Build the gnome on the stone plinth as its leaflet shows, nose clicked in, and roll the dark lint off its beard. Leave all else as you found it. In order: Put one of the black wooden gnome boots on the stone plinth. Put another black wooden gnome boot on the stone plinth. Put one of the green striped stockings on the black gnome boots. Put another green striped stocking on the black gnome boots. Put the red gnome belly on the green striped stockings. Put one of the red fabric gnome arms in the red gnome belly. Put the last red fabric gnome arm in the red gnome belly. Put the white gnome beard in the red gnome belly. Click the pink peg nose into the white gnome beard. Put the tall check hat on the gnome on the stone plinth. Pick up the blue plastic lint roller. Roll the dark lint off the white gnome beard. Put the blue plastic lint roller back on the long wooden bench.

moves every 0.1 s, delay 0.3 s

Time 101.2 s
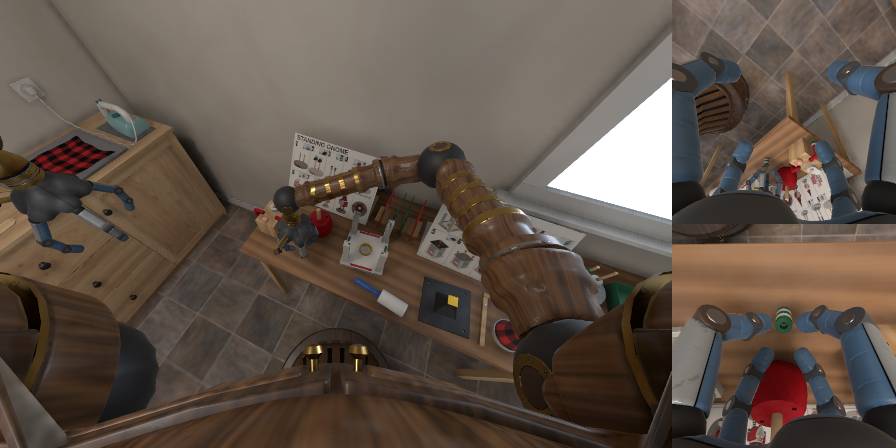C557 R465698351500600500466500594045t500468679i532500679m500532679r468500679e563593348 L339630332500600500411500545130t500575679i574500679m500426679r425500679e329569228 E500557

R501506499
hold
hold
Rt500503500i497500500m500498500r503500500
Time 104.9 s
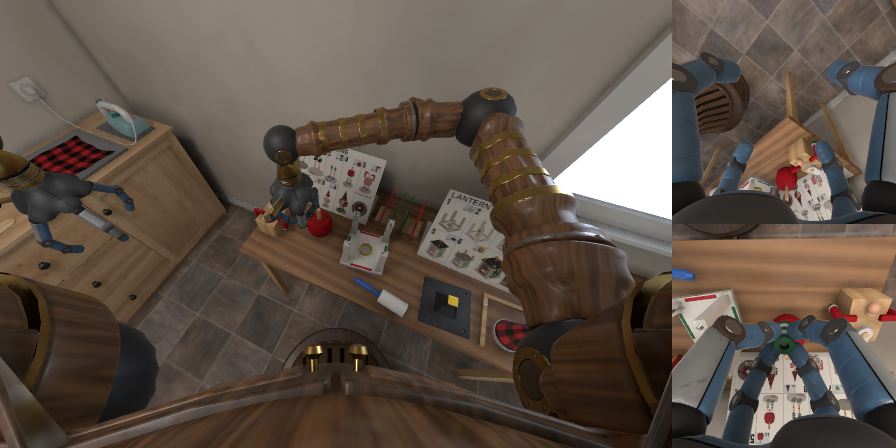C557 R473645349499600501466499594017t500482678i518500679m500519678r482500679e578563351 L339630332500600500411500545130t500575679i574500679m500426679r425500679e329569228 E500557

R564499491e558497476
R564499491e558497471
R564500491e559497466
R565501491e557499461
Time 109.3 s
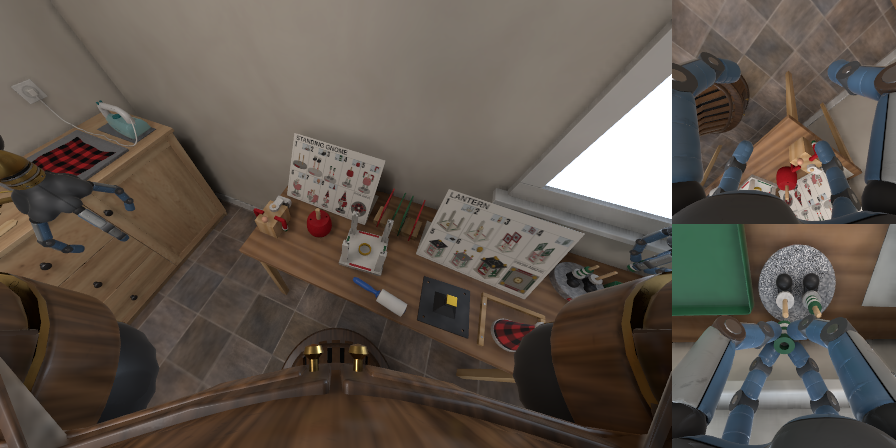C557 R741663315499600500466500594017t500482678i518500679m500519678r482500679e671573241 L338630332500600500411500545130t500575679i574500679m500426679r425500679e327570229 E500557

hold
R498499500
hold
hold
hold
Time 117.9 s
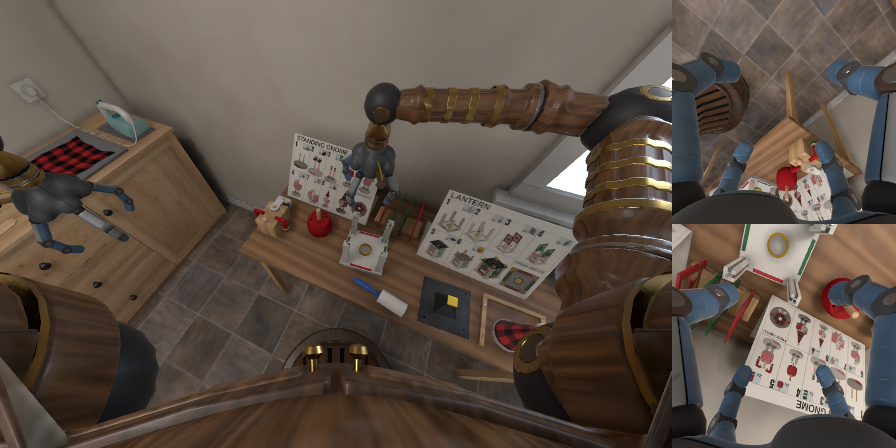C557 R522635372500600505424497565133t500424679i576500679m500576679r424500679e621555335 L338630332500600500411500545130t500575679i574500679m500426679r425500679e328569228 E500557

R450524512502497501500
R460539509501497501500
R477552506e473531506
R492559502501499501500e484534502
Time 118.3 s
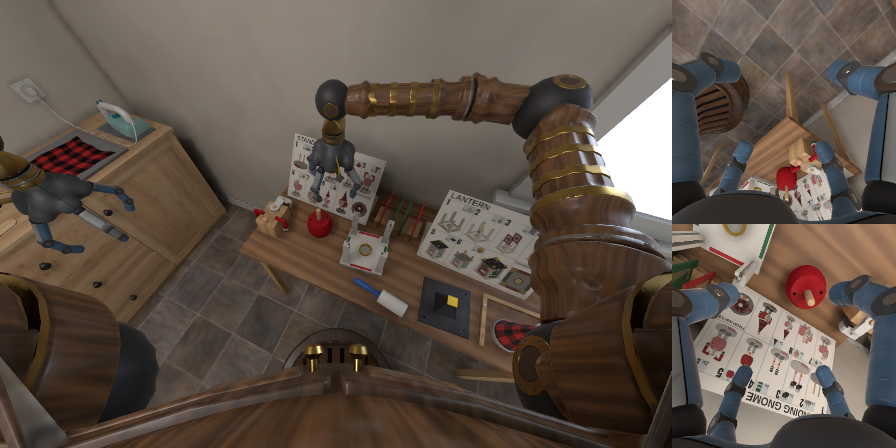C557 R492639380499600506420496559133t500424679i576500679m500576679r424500679e591559348 L338630332500600500411500545130t500575679i574500679m500426679r425500679e329569227 E500557

R500558500e493534499
R502553499e495531498
R503539499e496522498
R503526499
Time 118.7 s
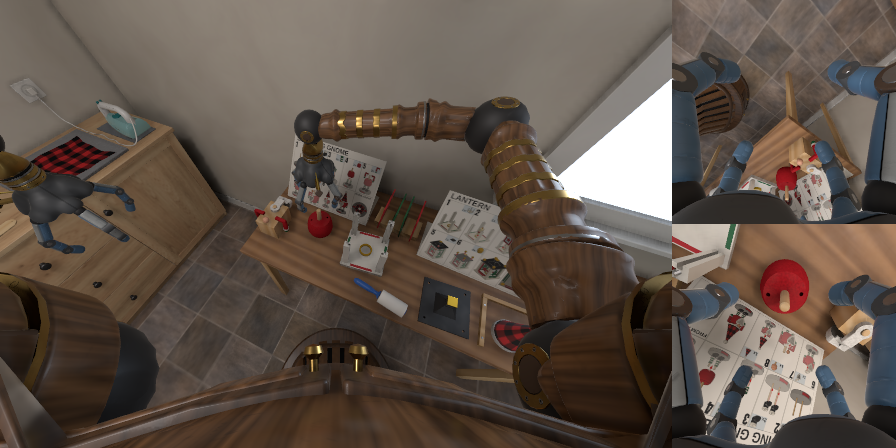C557 R483659382500600505418497557133t500424679i576500679m500577679r424500679e583570350 L339631332500600500411500545130t500575679i574500679m500426679r425500679e329569227 E500557

R502512499
R502503499501500500500
hold
hold
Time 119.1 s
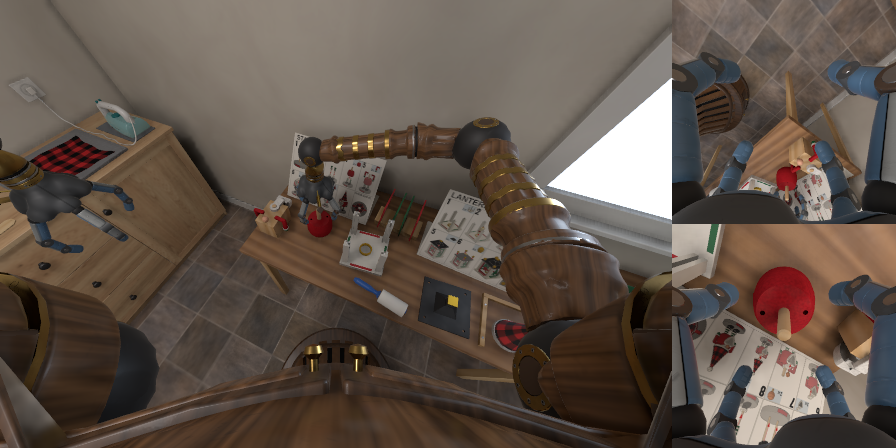C557 R483677382499600506418496557133t500424679i576500679m500577679r424500679e581579349 L338630331500600500411500545130t500575679i574500679m500426679r425500679e329568227 E500557

hold
hold
R502499498
R503499498
hold
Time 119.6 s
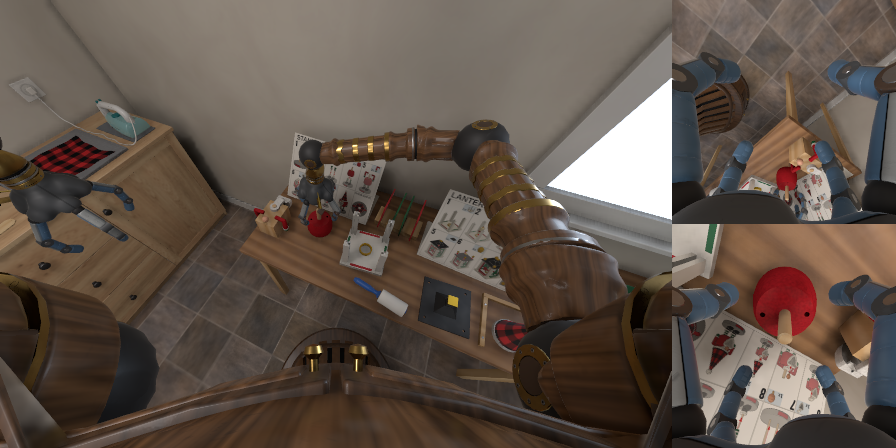C557 R483678382499600507418495557133t500424679i576500679m500577679r424500679e581579349 L338630332500600500411500545130t500575679i574500679m500426679r425500679e329568227 E500557

hold
hold
R500509499
R500519499
R499530500e491517498
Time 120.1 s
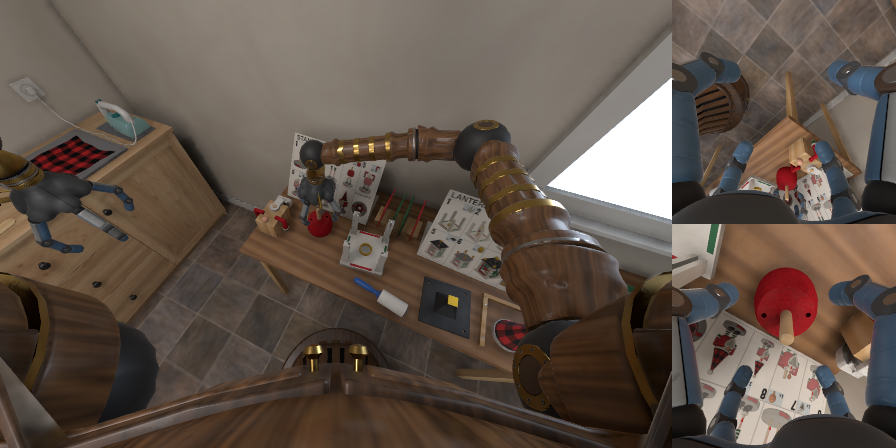C557 R483678382499600507418495557133t500424679i576500679m500577679r424500679e581579349 L338630332500600500411500545130t500575679i574500679m500426679r425500679e329568227 E500557

R499538501e489521497
R499537499501499500500e489520497
R500530498
R501522499
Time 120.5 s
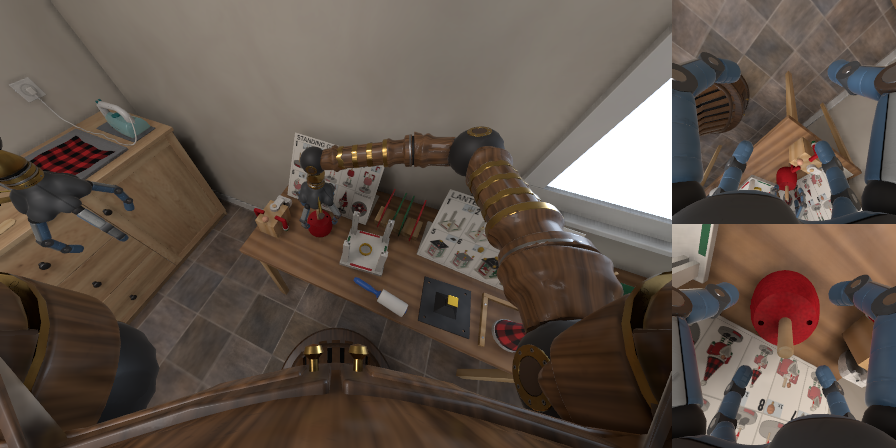C557 R483686382499600506418496557133t500424679i576500679m500577679r424500679e579584349 L338630332500600500411500545130t500575679i574500679m500426679r425500679e329568227 E500557

R501515499500500501500
R501506499
hold
R501499499
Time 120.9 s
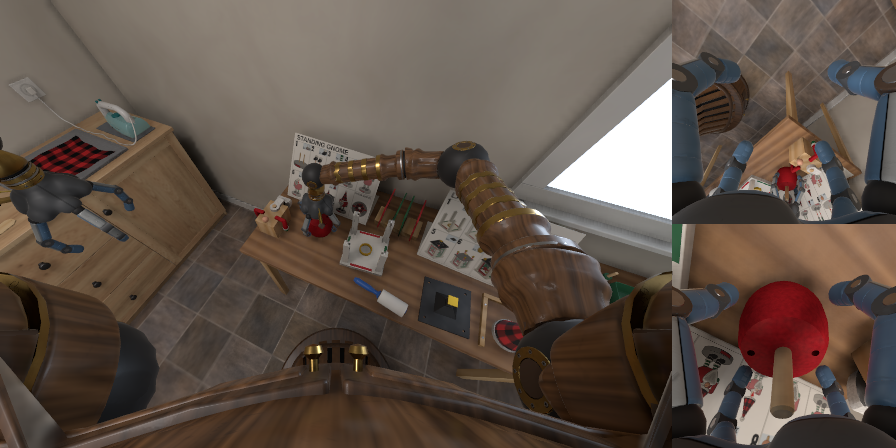C557 R482700382499600507418496556133t500424679i576500679m500577679r424500679e576592347 L338630331500600500411500545130t500575679i574500679m500426679r425500679e329568227 E500557

Rt500503500i497500500m500498500r503500500
Rt500505500i495500500m500495500r505500500
Rt500505500
Rt500505500i495500500m500495500r505500500
Rt500505500i495500500m500495500r505500500
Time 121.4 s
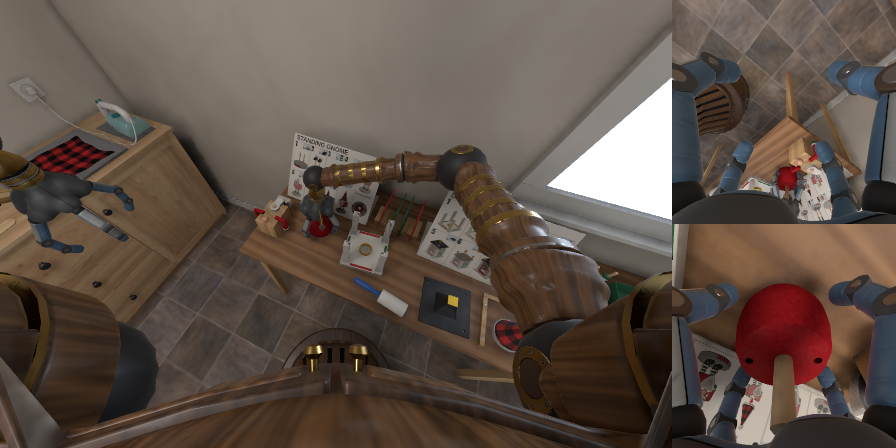C557 R482702382499600507418495556133t500424679i576500679m500576679r424500679e576593347 L338630332500600500411500545130t500575679i574500679m500426679r425500679e329568227 E500557

Rt500505500i495500500m500495500r505500500
Rt500505500i495500500m500495500r505500500
Rt500505500i495500500m500495500r505500500
Rt500505500i495500500m500495500r505500500
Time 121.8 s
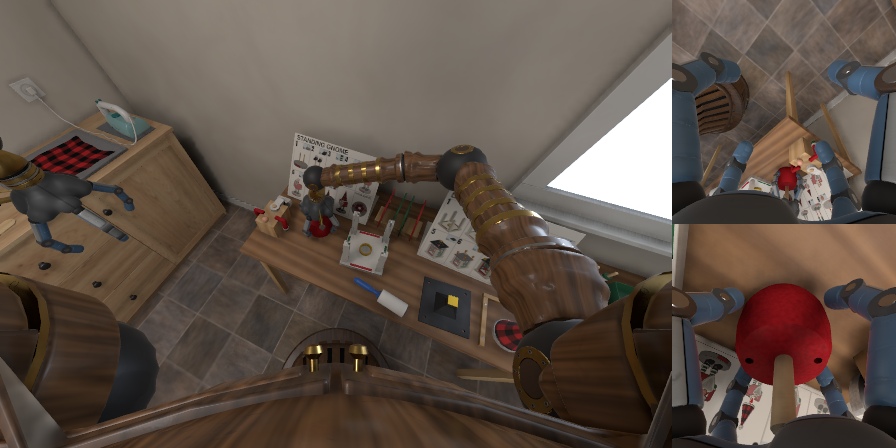C557 R482702382499600507418495556120t500431679i570500679m500570679r430500679e576593347 L338630332500600500411500545130t500575679i574500679m500426679r425500679e329568227 E500557

Rt500499500i495500500m500495500r505500500
Ri500500499m500495500r505500500
Rt500501500i499500500m500499500r501500500
Rt500510499i487500498m500488498r512500498
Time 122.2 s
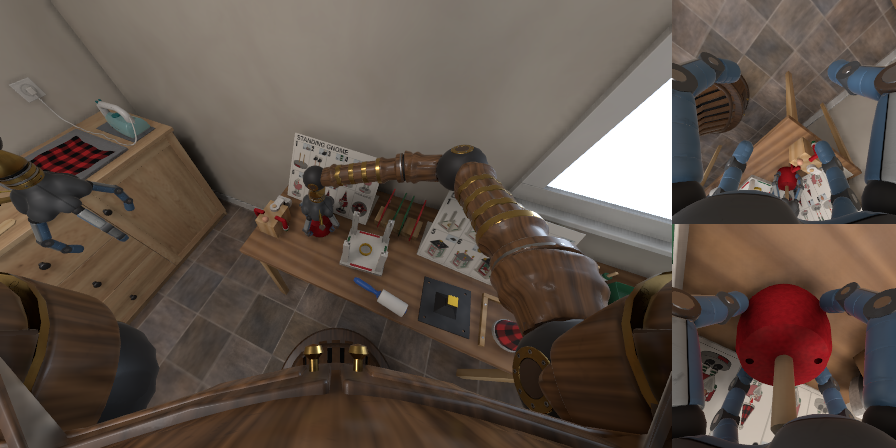C557 R482702382499600507418495556109t500436679i565500679m500564679r436500679e576593347 L338630332500600500411500545130t500575679i574500679m500426679r425500679e329568227 E500557

Rt500518496i475500494m500477494r523500494
Rt500523494i467500491m500468490r532500490
Rm500469491r531500491
hold
hold
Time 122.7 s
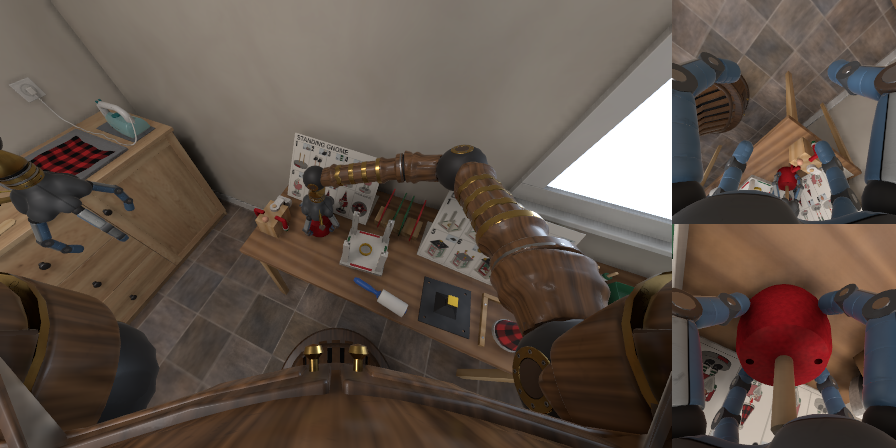C557 R482702382499600507418495556103t500438679i562500679m500561679r440500678e576593347 L338630332500600500411500545130t500575679i574500679m500426679r425500679e329568227 E500557

R501488499
R501475499e501486504
R501460499e505478505
R501448499e505471506
R501440499e505467506
R501435500e504466505
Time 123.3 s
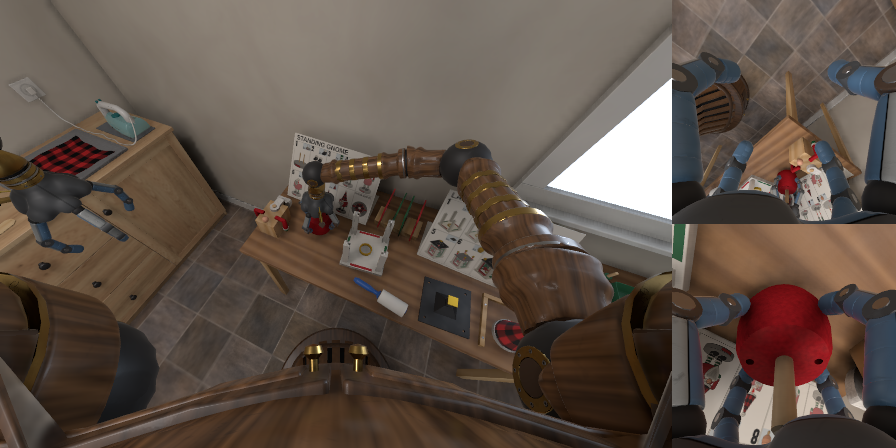C557 R482695382499600507418495556103t500438679i562500679m500561679r440500678e577590347 L338630331500600500411500545130t500575679i574500679m500426679r425500679e329568227 E500557

R501434500e503465504
R501434499e502465503
R501434499e500466502
R501434499
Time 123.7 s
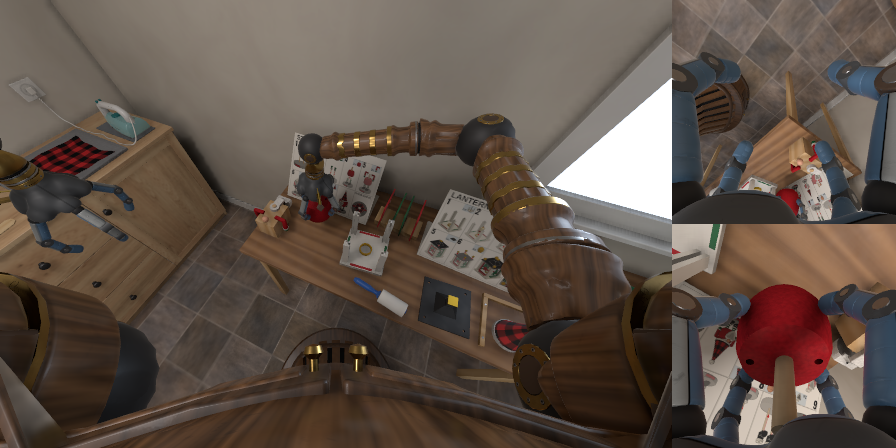C557 R483669382498600507418495556103t500438679i562500679m500561679r440500678e582576350 L338630331500600500411500545130t500575679i574500679m500426679r425500679e329568227 E500557

R501434499e498467500
R503435499e498467499
R509435497e505466496
R519439494500501500500e513467493
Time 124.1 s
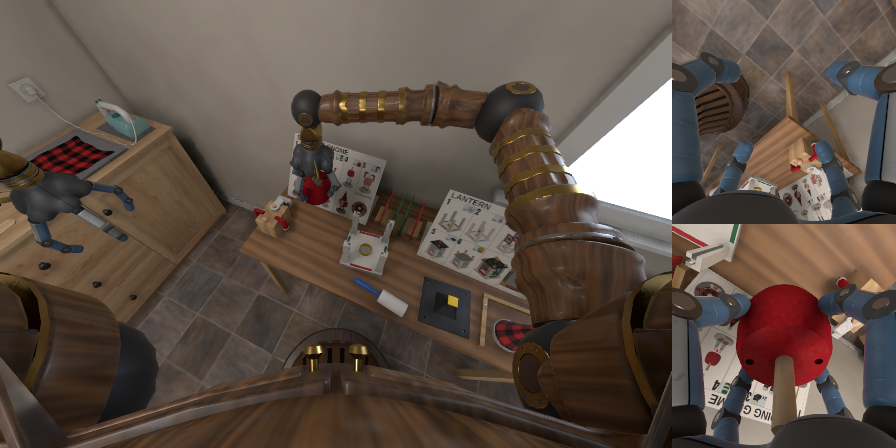C557 R483640382498600507418495556103t500438679i562500679m500561679r440500678e584561350 L338630331500600500411500545130t500575679i574500679m500426679r425500679e329568227 E500557

R533448490500503500500e526473489
R547459487499504500500e537479485
R557474485499504500500e546488481
R562487484499505500500e551495477
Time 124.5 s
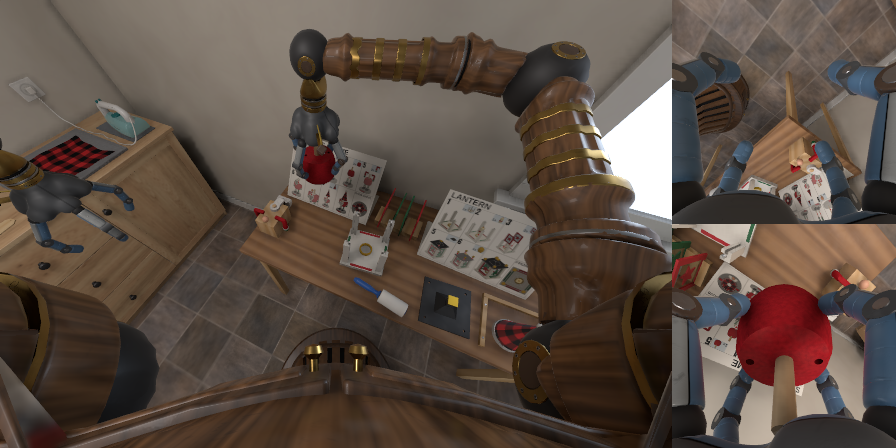C557 R488613380498600508418494557103t500438678i562500679m500561679r440500678e589546348 L339630331500600500411500545130t500575679i574500679m500426679r425500679e329568227 E500557

R563495482499505499500e553498473
R563498482499505499500e551500470
R563499482499505499500e551501466
R563499482499505500500e550503462
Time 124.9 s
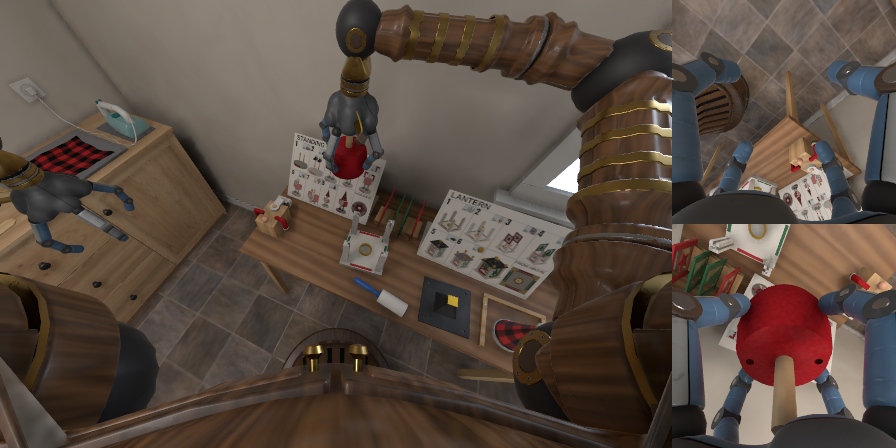C557 R512604374498600508422494563103t500438678i562500679m500561679r440500678e610539338 L338630332500600500411500545130t500575679i574500679m500426679r425500679e328568227 E500557

R564499482499505500500e548505459
R564500482499505499500e546506456
R564500482499505499500e542505453
R564500482499505499500e539506450
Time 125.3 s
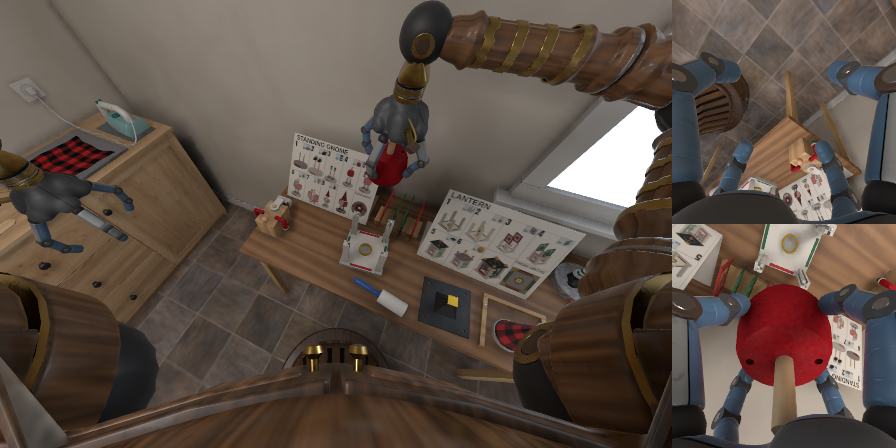C557 R539604366499600508427494568103t500438678i562500679m500561679r440500678e633539322 L338630332500600500411500545130t500575679i574500679m500426679r425500679e328568227 E500557

R564499482499505500500e534505448
R563499482500505500500e531507446
R563500482500505499500e527507446
R563500482499505499500e523509447
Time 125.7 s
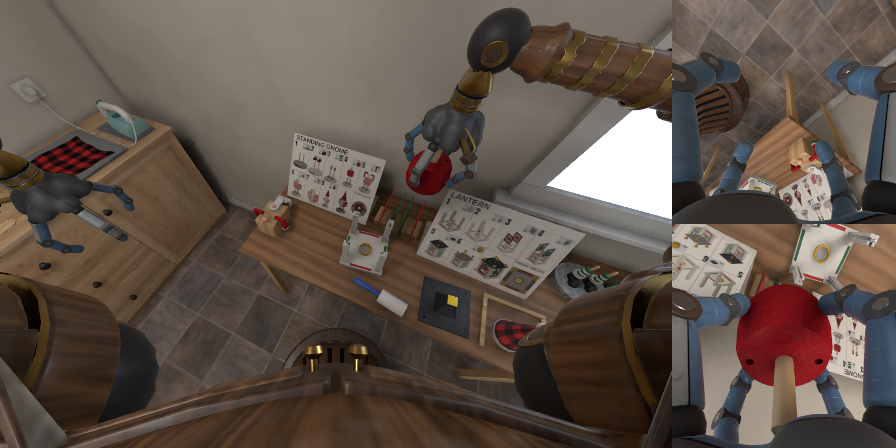C557 R567604359500600507432495573103t500438678i562500679m500561679r440500678e653542301 L338630332500600500411500545130t500575679i574500679m500426679r425500679e328569228 E500557

R563499482499505499500e519508447
R563499483500505499500e515506447
R563499483500505499500e511507450
R562499482500505500500e508507451
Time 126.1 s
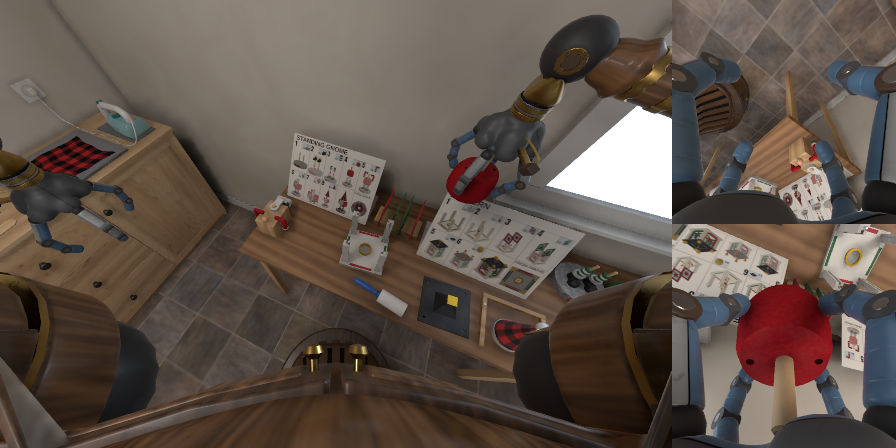C557 R594604351500600507438495578103t500438678i562500679m500561679r440500678e665546275 L338630332500600500411500545130t500575679i574500679m500426679r425500679e328569228 E500557

R562500482500505500500e505506454
R563499482500505499500r530501492e502506460
R562499482500505499500e501507462
R561499483500505499500e499503468
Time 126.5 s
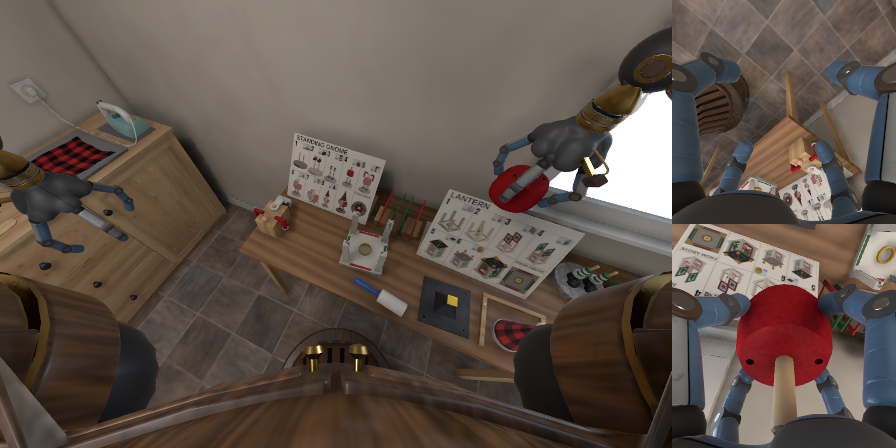C557 R621604344500600507444494582103t500438678i562500679m500561679r440500678e671550251 L338630332500600500411500545130t500575679i574500679m500426679r425500679e328569228 E500557

R562499483500505499500e498501472
R562499482500505499500e498504474
R562499482500505499500e498504480
R562500482500505499500e498502484
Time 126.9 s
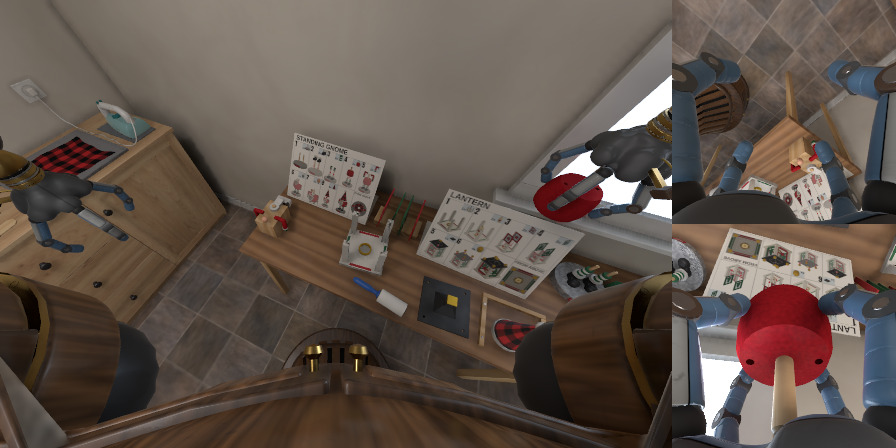C557 R649604336501600507450494586103t500438678i562500679m500561679r440501678e671553233 L338630332500600500411500545130t500575679i574500679m500426679r425500679e328568229 E500557

R562499483500505499500e498500488
R561500483500505498500e498499490
R560505483500505498500e499501495
R559511484500505499500e500505498
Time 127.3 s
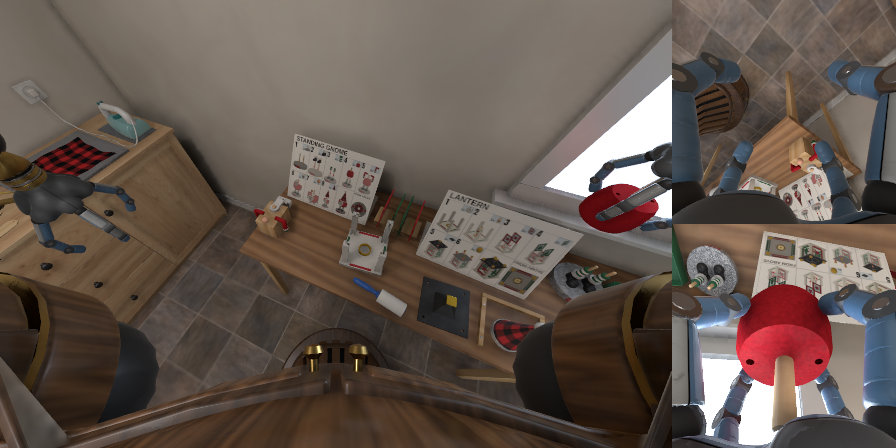C557 R676606329501600507456494590103t500438678i562500679m500561679r440501678e670556223 L338631332500600500411500545130t500575679i574500679m500426679r425500679e327569229 E500557

R552526486500505499500e501514501
R543540488500504498500e501520500
R529552492e500526500
R515559496500501498500e499532500
